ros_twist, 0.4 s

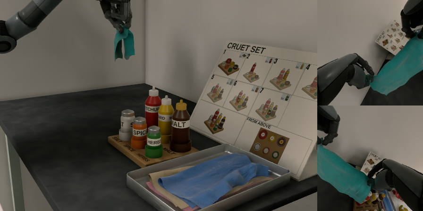R 484 -19 303, 17 -10 -98, 86 -46 20, 0, tips 16 50 121, 25 65 124, 6 45 63, -14 43 57. L 587 145 304, 17 -9 -98, -80 57 -20, 0, tips 16 -46 121, 25 -58 123, 6 -45 63, -14 -43 56. Base. Camera -42 -975 390, 55 79 -28, 82 -57 1

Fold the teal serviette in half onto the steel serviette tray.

right_twist: {linear: {x: 0.000, y: 0.000, z: 0.000}, angular: {x: 0.00, y: 0.00, z: 0.00}}
right_gripper: {position: 0.000}
right_thumb: {thumb_x: 0.000, thumb_y: 0.000, thumb_z: 0.000}
right_index: {index_x: 0.000, index_y: 0.000, index_z: 0.000}
right_middle: {middle_x: 0.000, middle_y: 0.000, middle_z: 0.000}
right_ring: {ring_x: 0.000, ring_y: 0.000, ring_z: 0.000}
left_twist: {linear: {x: 0.000, y: 0.000, z: 0.002}, angular: {x: 0.00, y: 0.00, z: 0.00}}
left_gripper: {position: 0.000}
left_thumb: {thumb_x: 0.000, thumb_y: 0.000, thumb_z: 0.000}
left_index: {index_x: 0.000, index_y: 0.000, index_z: 0.000}
left_middle: {middle_x: 0.000, middle_y: 0.000, middle_z: 0.000}
left_ring: {ring_x: 0.000, ring_y: 0.000, ring_z: 0.000}
cmd_vel: {linear: {x: 0.000, y: 0.000}, angular: {z: -0.006}}
